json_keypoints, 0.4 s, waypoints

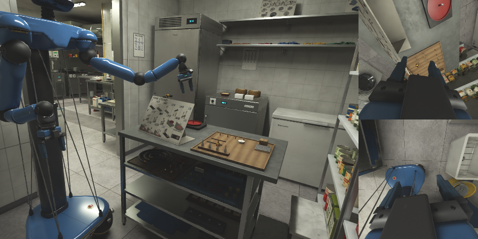R 268 -215 918, 15 0 -99, 8 -100 1, 94. L 679 541 1200, 23 13 -97, 67 70 25, 58. Base. Camera 1215 -847 1383, -38 89 -26, 91 40 5
{"right": {"points": [250.0, -215.4, 1037.1, 263.8, -158.5, 917.9, 272.4, -272.2, 919.1]}, "left": {"points": [651.9, 525.6, 1316.0, 704.9, 568.2, 1209.7, 653.0, 513.4, 1190.4]}, "base": [0.0, 0.0, 0.000]}

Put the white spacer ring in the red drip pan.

{"right": {"points": [250.6, -215.6, 1036.9, 264.3, -158.6, 917.7, 273.0, -272.3, 918.9]}, "left": {"points": [652.6, 525.6, 1315.5, 705.5, 568.3, 1209.2, 653.7, 513.5, 1189.9]}, "base": [48.1, -18.3, 0.029]}
